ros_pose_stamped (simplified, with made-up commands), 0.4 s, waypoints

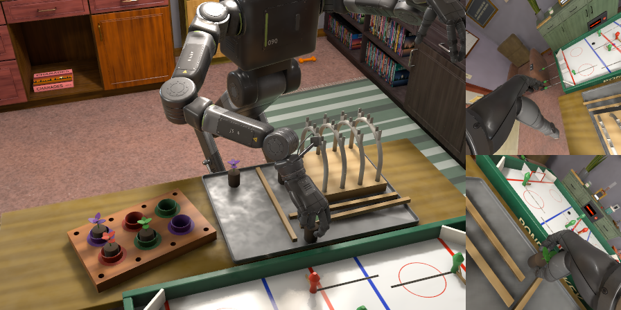R 626 -280 53, 0 0 -100, 99 14 0, 35, tips 15 22 125, 24 72 126, 6 73 125, -10 40 66, -21 39 60. L 599 81 426, -1 0 -100, -100 0 1, 96, tips 15 12 123, 21 -106 124, 4 -106 125, -13 -107 122, -28 -104 102. Base. Camera 1406 -931 979, -71 40 -58, 50 87 -2
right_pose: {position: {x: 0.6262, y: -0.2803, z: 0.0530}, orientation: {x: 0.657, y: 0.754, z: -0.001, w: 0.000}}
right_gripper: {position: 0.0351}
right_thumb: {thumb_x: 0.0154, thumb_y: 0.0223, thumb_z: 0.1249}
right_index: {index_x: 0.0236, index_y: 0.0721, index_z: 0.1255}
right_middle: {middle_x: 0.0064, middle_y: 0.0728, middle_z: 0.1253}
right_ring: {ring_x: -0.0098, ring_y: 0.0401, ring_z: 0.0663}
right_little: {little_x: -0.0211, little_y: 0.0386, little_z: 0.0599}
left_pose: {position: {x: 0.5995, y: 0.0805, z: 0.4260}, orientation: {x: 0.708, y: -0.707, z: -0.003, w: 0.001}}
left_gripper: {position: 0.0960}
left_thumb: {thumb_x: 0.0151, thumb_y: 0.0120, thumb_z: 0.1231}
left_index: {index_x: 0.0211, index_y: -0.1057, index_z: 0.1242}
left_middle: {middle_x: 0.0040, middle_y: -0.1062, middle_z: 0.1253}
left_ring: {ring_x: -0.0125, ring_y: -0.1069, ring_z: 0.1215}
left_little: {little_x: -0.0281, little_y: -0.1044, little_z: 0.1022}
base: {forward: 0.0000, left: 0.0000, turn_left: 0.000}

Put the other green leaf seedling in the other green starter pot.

right_pose: {position: {x: 0.6262, y: -0.2803, z: 0.0490}, orientation: {x: 0.657, y: 0.754, z: 0.000, w: 0.001}}
right_gripper: {position: 0.0153}
right_thumb: {thumb_x: 0.0154, thumb_y: 0.0285, thumb_z: 0.1230}
right_index: {index_x: 0.0238, index_y: 0.0692, index_z: 0.1247}
right_middle: {middle_x: 0.0064, middle_y: 0.0696, middle_z: 0.1245}
right_ring: {ring_x: -0.0098, ring_y: 0.0401, ring_z: 0.0633}
right_little: {little_x: -0.0211, little_y: 0.0386, little_z: 0.0568}
left_pose: {position: {x: 0.5994, y: 0.0810, z: 0.4260}, orientation: {x: 0.708, y: -0.707, z: -0.001, w: 0.001}}
base: {forward: 0.0001, left: 0.0000, turn_left: 0.000}
